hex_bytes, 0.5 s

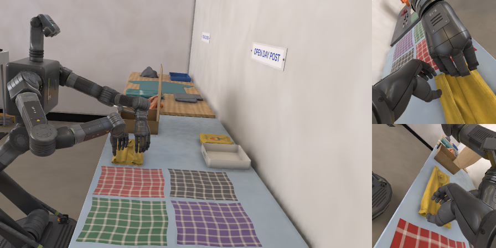R -279 608 1538, 0 99 14, -2 -14 99, 40, tips 15 19 124, 21 74 125, 4 74 125, -12 75 122, -28 77 109. L -182 600 1576, -2 100 6, -22 -6 97, 40, tips 15 -19 125, 21 -74 125, 4 -74 125, -12 -75 122, -28 -76 109. Base. Camera 674, 3 28 96, 100 -10 0

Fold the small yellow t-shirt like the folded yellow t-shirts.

80981B8BF7F98047DA9548008008008008008008008008008008008008008008008216E592D7D07EE88D95A800800800800800800800800800800800800800800800800800800
